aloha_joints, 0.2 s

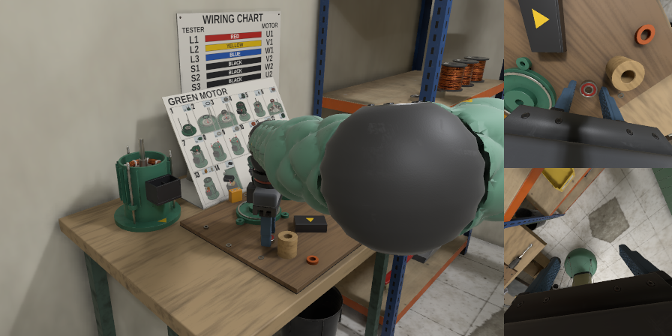R joints 87 53 -61 112 -82 115 -120, 686 -276 1133, 0 0 -100, 0 -100 0, 110. L joints 73 109 -88 121 87 -74 -107, 421 703 829, 0 0 -100, -88 48 0, 44. Torso joints 581. Base. Camera -301 958 1296, 89 -27 -38, -29 -96 0
[1.273, 1.901, -1.539, 2.104, 1.526, -1.300, -1.862, 0.40, 1.517, 0.918, -1.071, 1.949, -1.427, 2.004, -2.088, 1.00, 0.581, 0.000, 0.000, 0.000]

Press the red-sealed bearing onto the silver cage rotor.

[1.269, 1.900, -1.544, 2.103, 1.521, -1.291, -1.860, 0.40, 1.517, 0.919, -1.071, 1.950, -1.427, 2.004, -2.087, 1.00, 0.581, 0.000, 0.000, 0.000]
